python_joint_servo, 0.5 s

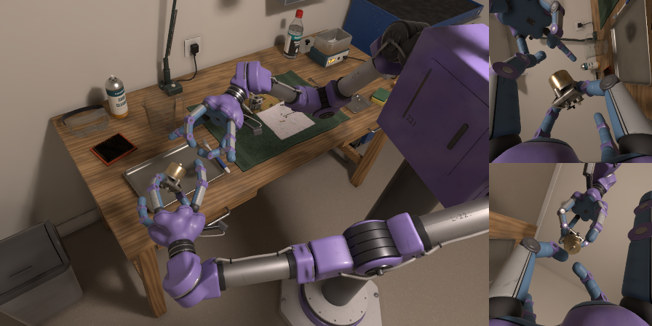R joints 8 25 119 76 -73 28, 650 -195 301, 72 57 -40, 59 -18 79, 18, tips 0 -19 163, 144 0 160, 0 19 162, -146 0 158. L joints 52 -9 31 -126 100 91, 732 -129 260, -2 -100 -1, -61 2 -79, 38, tips 0 26 176, 95 0 180, 1 -31 178, -94 0 180. Camera 782 438 993, -27 -61 -75, -95 30 10
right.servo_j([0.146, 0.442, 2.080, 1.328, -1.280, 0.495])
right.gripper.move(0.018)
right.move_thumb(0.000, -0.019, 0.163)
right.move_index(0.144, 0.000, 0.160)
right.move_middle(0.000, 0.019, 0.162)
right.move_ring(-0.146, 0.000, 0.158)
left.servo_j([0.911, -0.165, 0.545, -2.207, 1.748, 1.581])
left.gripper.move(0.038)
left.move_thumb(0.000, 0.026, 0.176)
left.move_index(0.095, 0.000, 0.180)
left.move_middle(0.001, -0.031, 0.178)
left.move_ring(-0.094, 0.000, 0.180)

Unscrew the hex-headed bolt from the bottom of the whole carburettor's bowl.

right.servo_j([0.121, 0.458, 2.061, 1.337, -1.120, 0.610])
right.gripper.move(0.019)
right.move_index(0.147, 0.000, 0.157)
left.servo_j([0.921, -0.164, 0.521, -2.202, 1.761, 1.778])
left.gripper.move(0.023)
left.move_thumb(0.000, -0.001, 0.160)
left.move_index(0.097, 0.000, 0.180)
left.move_middle(0.001, 0.021, 0.135)
left.move_ring(-0.096, 0.000, 0.180)
